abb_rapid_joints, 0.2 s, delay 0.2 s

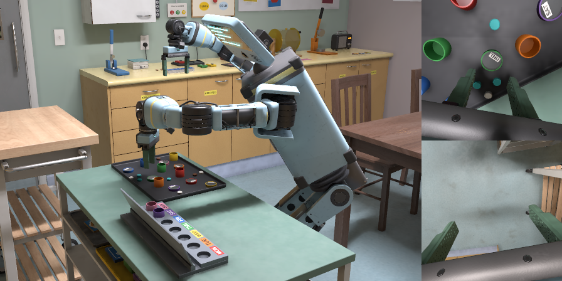R joints 156 49 -97 83 -70 111 -94, 524 -343 334, 1 0 -100, 76 64 1, 110. L joints -54 143 82 92 93 -85 45, 561 199 74, 1 1 -100, 18 98 1, 50. Torso joints 338. Base. Camera 223 1935 702, 6 -95 -29, -100 -6 0
T_ROB_R: MoveAbsJ [155.6,49.3,-96.9,82.5,-70.1,111.0,-94.5], vmax, fine, tool0;
T_ROB_R: g_MoveTo 110.0;
T_ROB_L: MoveAbsJ [-53.8,142.7,82.4,92.3,92.7,-84.9,44.5], vmax, fine, tool0;
T_ROB_L: g_MoveTo 49.8;
Set_torso [338.1];
Set_base [0.0,0.0,0.0];

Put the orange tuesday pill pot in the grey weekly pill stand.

T_ROB_L: MoveAbsJ [-49.3,132.6,74.7,102.9,93.4,-80.1,43.8], vmax, fine, tool0;
